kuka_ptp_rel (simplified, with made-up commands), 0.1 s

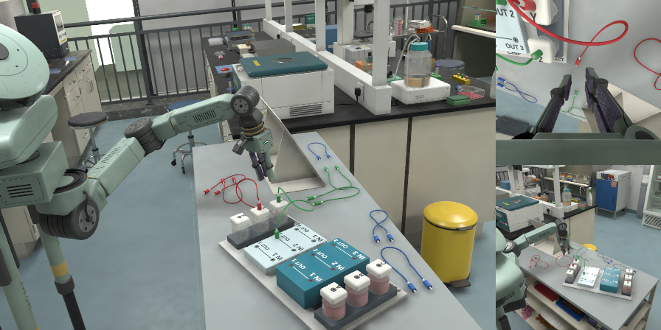R joints -64 103 72 90 85 99 120, 770 171 151, 20 4 -98, -52 85 -7, 24. Torso joints 618. Base. Camera 591 -1078 750, 9 91 -41, 99 -13 -8

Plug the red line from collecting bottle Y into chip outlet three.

PTP_REL {A1 -0.10, A2 -1.62, A3 1.62, A4 0.92, A5 1.38, A6 -1.25, A7 5.40}
